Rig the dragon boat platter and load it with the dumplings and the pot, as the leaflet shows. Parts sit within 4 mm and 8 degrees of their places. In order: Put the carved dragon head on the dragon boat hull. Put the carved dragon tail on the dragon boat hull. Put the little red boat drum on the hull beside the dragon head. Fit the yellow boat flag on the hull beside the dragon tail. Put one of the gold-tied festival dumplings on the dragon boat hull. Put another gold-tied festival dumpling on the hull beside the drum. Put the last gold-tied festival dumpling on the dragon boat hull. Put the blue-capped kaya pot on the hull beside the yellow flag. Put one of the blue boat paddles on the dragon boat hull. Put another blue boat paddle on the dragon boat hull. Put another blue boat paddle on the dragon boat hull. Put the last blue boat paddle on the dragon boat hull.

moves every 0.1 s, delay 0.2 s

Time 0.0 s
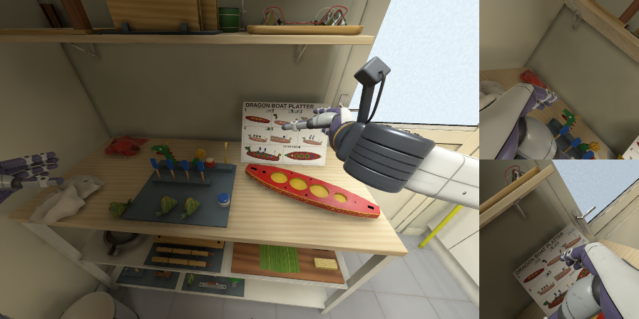C538 R535543347443534575579499561096t515488623i521606624m504606625r487607622l472604602e619551283 L389562323566526570572502431096t515512623i521394624m504394625r487393622l472396602e401626249 E505538

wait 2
Li501500500r500511501l500502501
Li502500500m501500500r500542494l502524507
Lm502500500r502564467l506554496
Lr503552448l507562468
Li501500500r502525456l504539454
Ll502512462
hold
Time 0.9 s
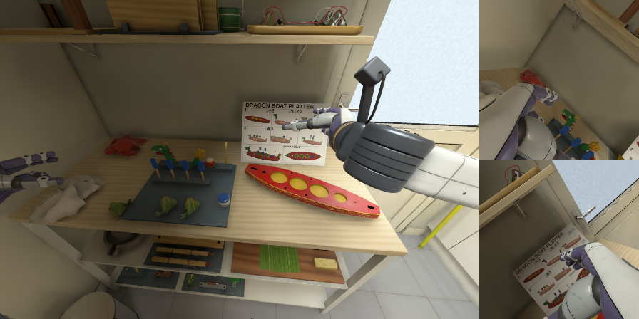C538 R535543347443534575579499561096t515488623i521606624m504606625r487607622l472604602e619551283 L389562323566526570572502431096t515512623i523394624m506394625r490460582l478458588e401626249 E505538

Lr500500495l501500494
R500499500 L500499500r500500498l500500498
R500495500e500495500 L500495500r500500498l500500499e500495500
R500489500e500489500 L500489500r500500498e500489500
R500483500e500483500 L500483500e501483500
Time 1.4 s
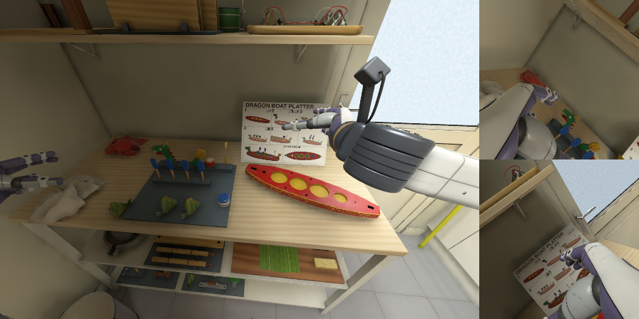C538 R535542347443534575579499561096t515488623i521606624m504606625r487607622l472604602e619551283 L389562323566526570572502431096t515512623i524395624m506394625r490461568l479461560e401626249 E505538

R500479500e500479500 L500479500e500479500
R500475500e500476500 L500475500r500499499e498476501
R500472500e499474501 L500472500e496474502
R500472500e499475501 L500473500e496474501
R500475500e500476500 L500476500e499476500
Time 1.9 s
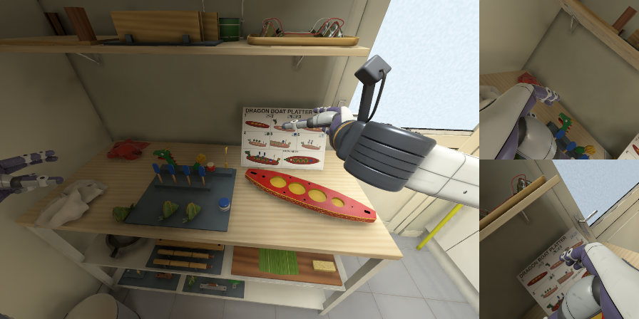C538 R535542347443534575579499561096t515488623i521606624m504606625r487607622l472604602e619550284 L389561323566526570572502431096t515512623i524395624m506394625r490460566l479461560e400624249 E505538

R500477500e500477500 L500477500e500477500
R500478500e500477500 L500477500e500477500
R500477500e500477500 L500476500e500477500
R500478500e500477500 L500478500e501478499
R500477500e500477500 L500478500e501477500
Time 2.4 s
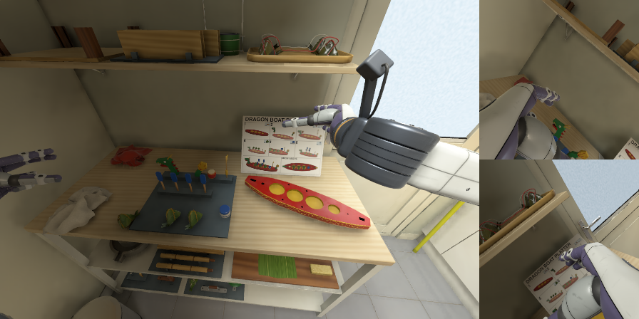C538 R535541347443534575579499561096t515488623i521606624m504606625r487607622l472604602e619549284 L389560323566526570572502431096t515512623i524395624m506394625r490460566l479461560e399624249 E505538

R500477500e500477500 L500477500e500477500
R500477500e500477500 L500477500e501477500
R500477500e500477500 L500477500e501477500
R500478500e500477500 L500478500e501477500
R500478500e500477499 L500478500e500478500
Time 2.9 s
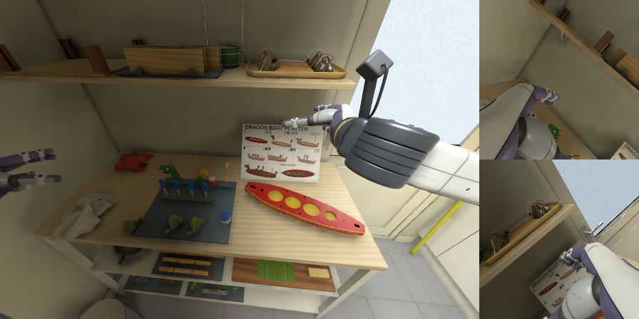C538 R535541347443534575579499561096t515488623i521606624m504606625r487607622l472604602e619549284 L389560323566526570572502431096t515512623i524395624m506394625r490460566l479461560e400624249 E505538

R500477500e500478500 L500478500e500478500
R500477500e500478500 L500477500e499477500
R500477500e500478500 L500477500e500477500
R500478500e500477500 L500477500e500477500
R500477500e500477500 L500478500e501477500
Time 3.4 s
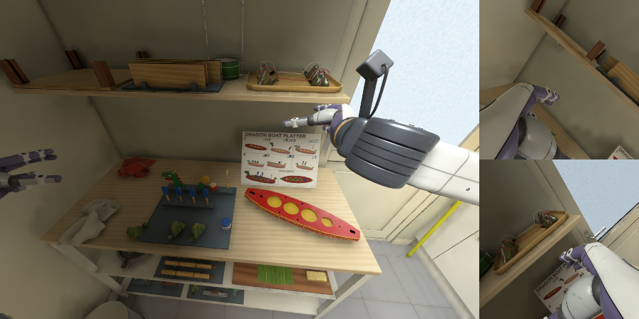C538 R535541347443534575579499561096t515488623i521606624m504606625r487607622l472604602e619549284 L389560323566526570572502431096t515512623i524395624m506394625r490460566l479461560e399624249 E505538

R500479500e501478499 L500478500e501478499
R500481500e501479499 L500481500e504480498
R500487500e501484499 L500486500e506484497
R500492500e501490499 L500492500e505491498
hold
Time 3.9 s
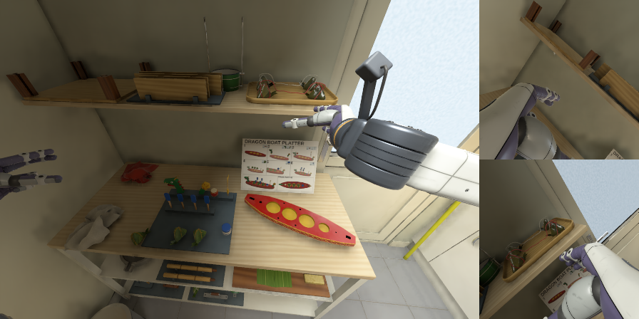C538 R535542347443533575579499561096t515488623i521606624m504606625r487607622l472604602e619551284 L389562323566526570572502431096t515512623i524395624m506394625r490460566l479461560e401626249 E505538

R500499500
hold
hold
hold
hold
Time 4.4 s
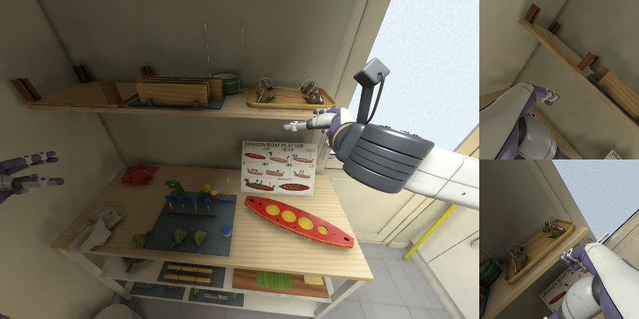C538 R535543347443534575579499561096t515488623i521606624m504606625r487607622l472604602e619551283 L389562323566526570572502431096t515512623i524395624m506394625r490460566l479461560e401626249 E505538

B499500494
B498500484
B496500471
B495500458
B493500446
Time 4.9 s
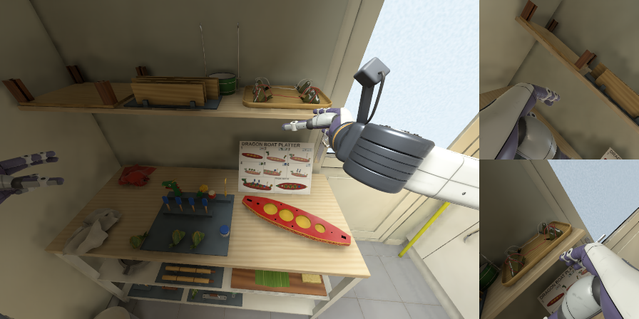C538 R535543347443534575579499561096t515488623i521606624m504606625r487607622l472604602e619551283 L389562323566526570572502431096t515512623i524395624m506394625r490460566l479461560e401626248 E505538

B492499437
B491499429
B490499424
L500500499 B490498421
B490497420
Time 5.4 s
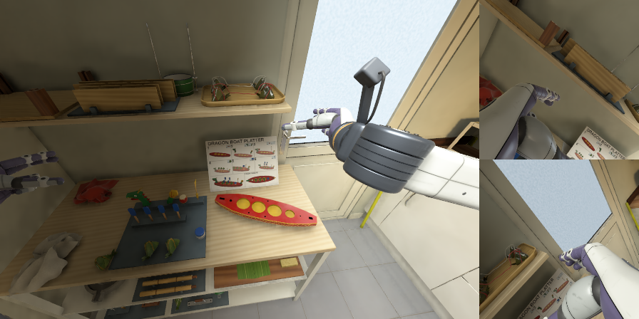C538 R535543347443534575579499561096t515488623i521606624m504606625r487607622l472604602e619551283 L389562323566526570572502431096t515512623i524395624m506394625r490460566l479461560e401626249 E505538

B491497420
B492496423
B493496429
B494497437
B495497446
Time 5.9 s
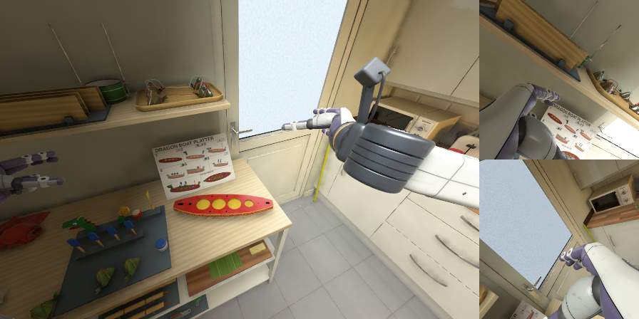C538 R535543347443533575579499561096t515488623i521606624m504606625r487607622l472604602e619551283 L389562323566526570572502431096t515512623i524395624m506394625r490460566l479461560e401626249 E505538

B496497457
B497498470
B499499483
hold
hold
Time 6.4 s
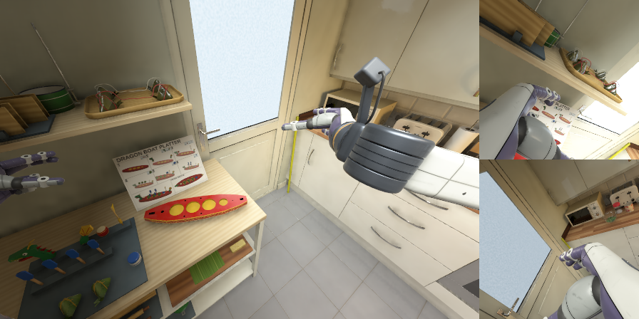C538 R535543347443533575579499561096t515488623i521606624m504606625r487607622l472604602e619551284 L389562323566526570572502431096t515512623i524395624m506394625r490460566l479461560e401626249 E505538

hold
hold
hold
hold
hold
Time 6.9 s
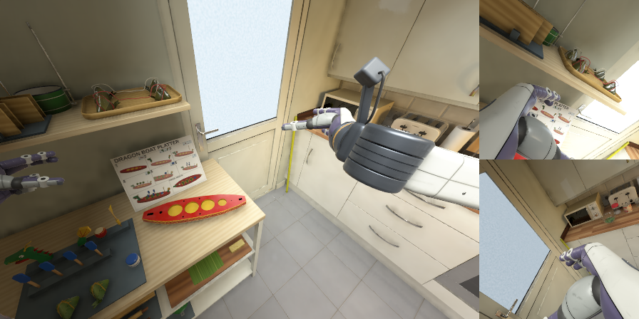C538 R535543347443534575579499561096t515488623i521606624m504606625r487607622l472604602e619551284 L389562323566526570572502431096t515512623i524395624m506394625r490460566l479461560e401626249 E505538

hold
hold
hold
hold
E507500
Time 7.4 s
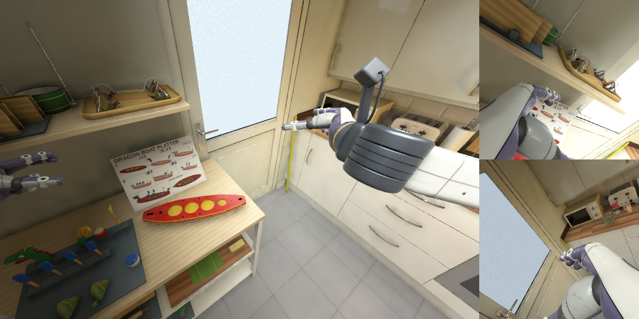C538 R535543347443534575579499561096t515488623i521606624m504606625r487607622l472604602e619551283 L389562323566526570572502431096t515512623i524395624m506394625r490460566l479461560e401626249 E505538

E528500
E554500
E572500
E569500
hold
hold
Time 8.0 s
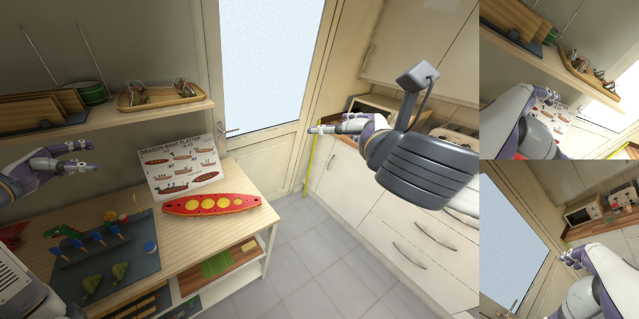C538 R558543337460534585590499543096t515488623i521606624m504606625r487607622l472604602e628551257 L411562343579526555557502418096t515512623i524395624m506394625r490460566l479461560e408626268 E517538

hold
hold
hold
hold
hold
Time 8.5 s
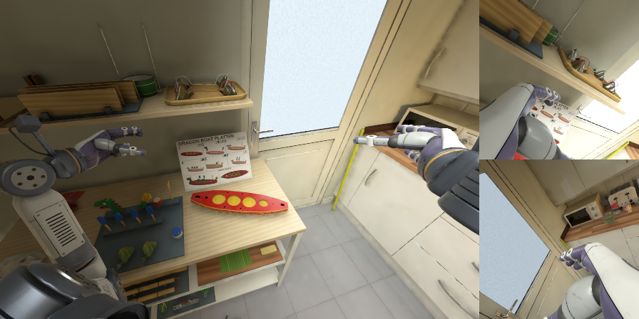C538 R571543329470534589595499532096t515488623i521606624m504606625r487607622l472604602e631551242 L425562353585526545547502412096t515512623i524395624m506394625r490460566l479461560e413626278 E524538

L496505501499500502500t500492501i500511501m500508500
L491511503498500505500t500488501i500515501m500512500
L484519506496501508500t500488501i500513500m500512500
L479525508495501511500t500488500i500511500m500512500
L473533510493501514500t500487500i500512500m500512500
L469538511492501517500t500487500i500513500m500512500
L466541512492502518500t500488500i500512500m500512500
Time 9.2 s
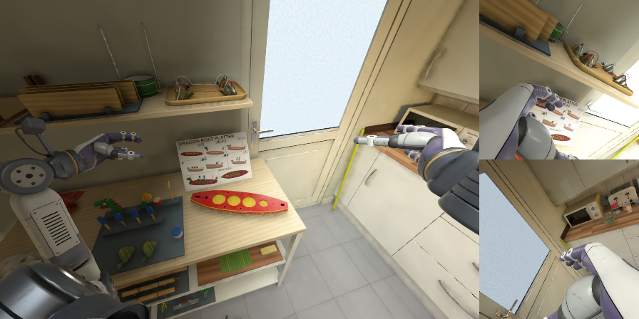C538 R571543329470534589595499532096t515488623i521606624m504606625r487607622l472604602e631551242 L417573355581541542545502411066t515494624i524415625m506412625r490460566l479461560e408625274 E524538

L465542513492502519500t500490500i500505500m500511500
L466543514491501519500t500497500i500504500m500505500
L466543514491501519500t500498500m500504500
L466541513492501519500t500501500i500501500m500501500
L466540513492501520500t500492499i500504499m500505499r500500499l500500499
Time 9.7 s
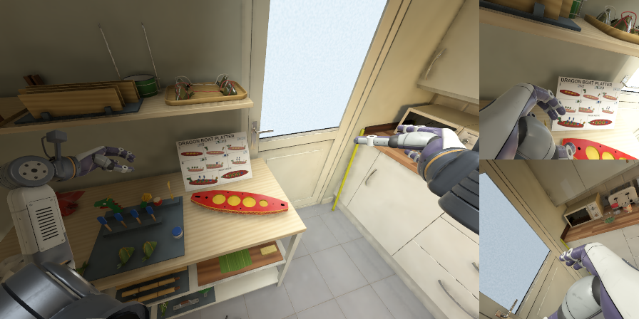C538 R571543329470534589595499532096t515488623i521606624m504606625r487607622l472604602e631551242 L400594361565569531541502409042t515483624i524426625m506425625r490460566l479461560e399620269 E524538

L466538513492501520500t500497500i501500500m500501500r500500501l501500500
L466537513492501520500t500492499i500504499m500504499r500500499l500500499
L467535514493501520500t500502500i500498500m500498500r500500501l500500501
L467534514493501520500
L467533514493501520500i500497501
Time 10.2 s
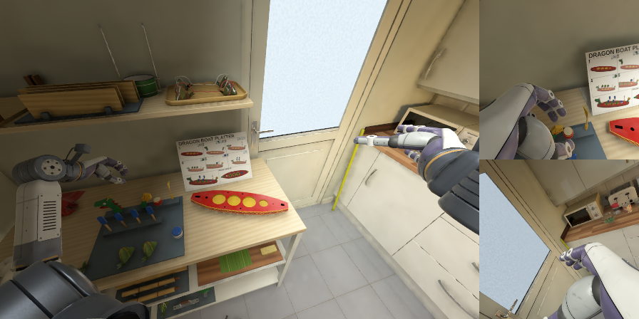C538 R571543329470534589595499532096t515488623i521606624m504606625r487607622l472604602e631551242 L382614367539590518538502408032t515476624i524429625m506429625r490460566l478461559e391614268 E524538

L466531513493501520500
L467530513493501520500l501500500
L467529513493501520500
L467528514493502520500
L467528514494502520500
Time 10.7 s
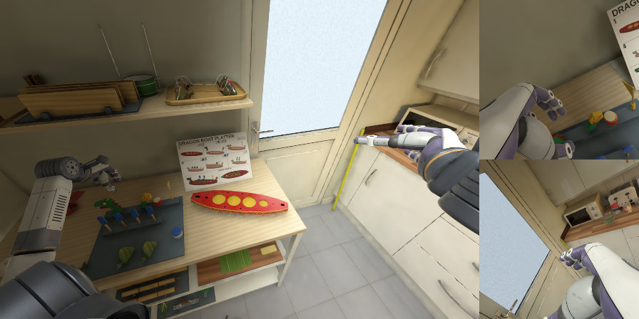C538 R571543329470534589595499532096t515488623i521606624m504606625r487607622l472604602e631551242 L365629372510599506535502406039t515480624i524426626m506426625r490460567l479461560e385608271 E524538

L468527514494501519500
L470527513494501518500
L473527511495501516500
L477528509496501514500
L485525506
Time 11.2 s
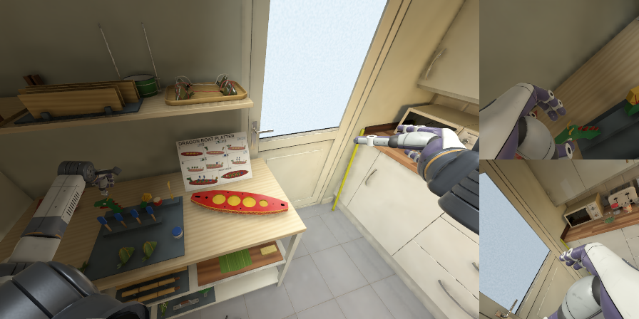C538 R571543329470534589595499532096t515488623i521606624m504606625r487607622l472604602e631551242 L348642378479598494532501405039t515480624i524426626m506426625r490460567l479461560e383602278 E524538

L492519503500500504500
L498512500
hold
hold
hold
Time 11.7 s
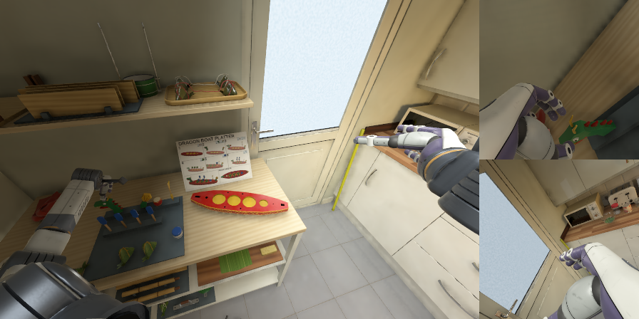C538 R571543329470534589595499532096t515488623i521606624m504606625r487607622l472604602e631551242 L342652379469595491531502405039t515480624i524426626m506426625r490460567l479461560e385603281 E524538

hold
L497506502500501499500
L493513503500502498500
L492522503
L493527502
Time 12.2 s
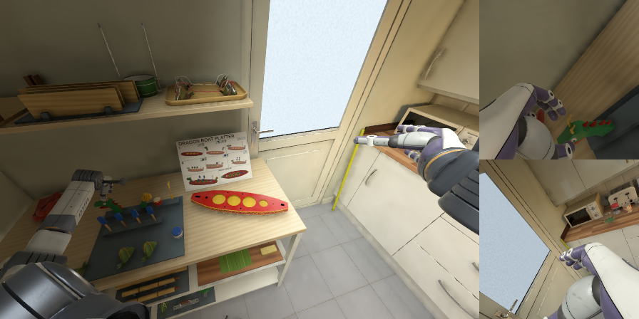C538 R571543329470534589595499532096t515488623i521606624m504606625r487607622l472604602e630551242 L340655380470595492530501405039t515480624i524426626m506426625r490460567l479461560e385603282 E524538

L495526500
L497520499
L498510499
L500504499
L500500500
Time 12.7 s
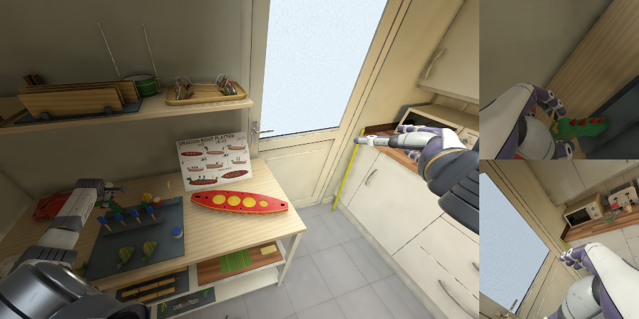C538 R571543329470534589595499532096t515488623i521606624m504606625r487607622l472604602e631551242 L339665380470595492530501405039t515480624i524426626m506426625r490460567l479461560e388605285 E524538

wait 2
Lt500496501i500506500m500504501
hold
Lt500496500i500506500m500505500
Lt500494500i500506500m500506500
Lt500494500i500506500m500506500
